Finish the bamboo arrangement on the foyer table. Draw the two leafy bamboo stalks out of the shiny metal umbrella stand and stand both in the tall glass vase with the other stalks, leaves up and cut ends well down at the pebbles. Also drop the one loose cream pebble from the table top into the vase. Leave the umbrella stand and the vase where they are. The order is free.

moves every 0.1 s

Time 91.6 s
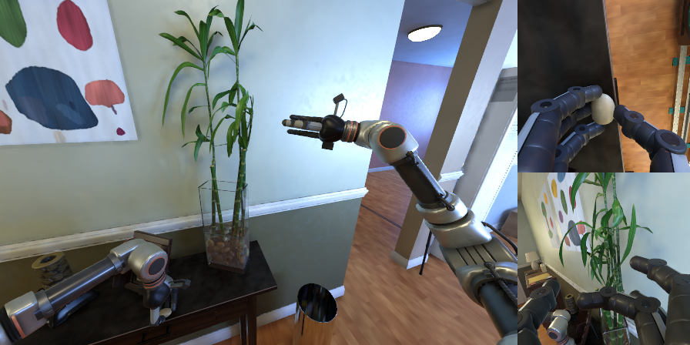C519 R526508386407490535534510594026t500439645i523538646m500483619r477538647e620576321 L422655347498600506509506401023t500519644i523489646m500479647r477495645e374591277 E484519

L511459485m500509497
L515454483501499498500
L517452486503497496500
L517455491505493493500
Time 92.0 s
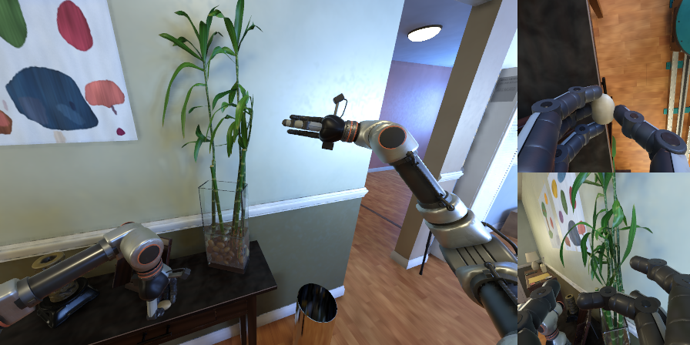C519 R526508386407489535534510594026t500439645i523538646m500483619r477538647e620576321 L428635341500600509511509401023t500519644i523489646m500479647r477495646e370584276 E484519

L516461499507490490500e494495495
L515466504508490489500e495499495
L513469506509489488500
L513470506509489488500
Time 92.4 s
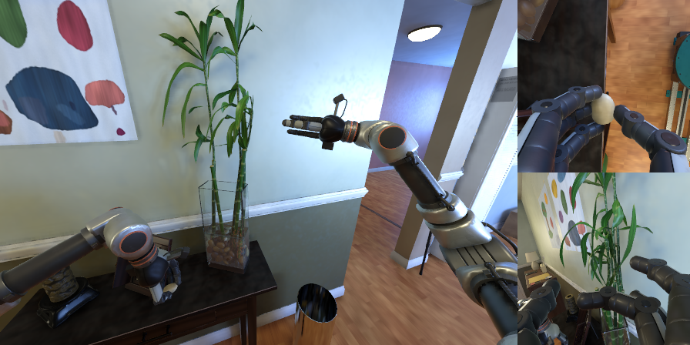C519 R526508386407490535534510594026t500439645i523538646m500483619r477538647e620576321 L435619342514596523529518406023t500519644i523489646m500479647r477495646e368582274 E484519

L513471506509489488500
L514471506510489488500
L514471506510489489500
L513471506509489489500
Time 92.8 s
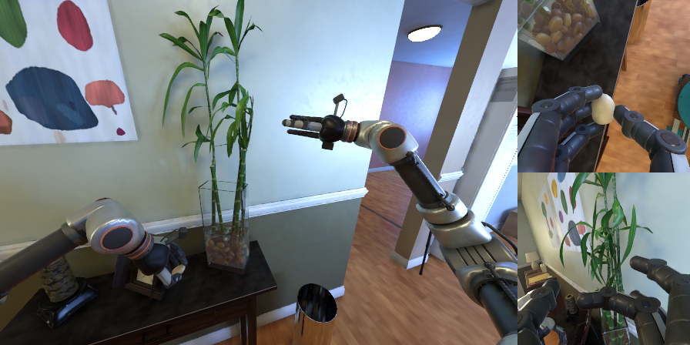C519 R526508386407490535534510594026t500439645i523538646m500483619r477538647e620576321 L441606345525589540548524416023t500519644i523489646m500479647r477495646e366581272 E484519

L513470506509489488500
L514470506510489488500
L514471505510489489500
L514471505510489489500
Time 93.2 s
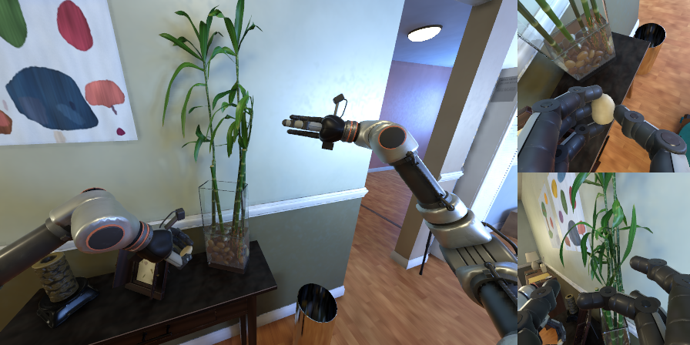C519 R526508386407490535534510594026t500439645i523538646m500483619r477538647e620576321 L448593348531577556566525429023t500519644i523489646m500479647r477495645e366580273 E484519

L514471506510489488500
L514471506510489488500
L514471506510489489500
L515471506509489489500
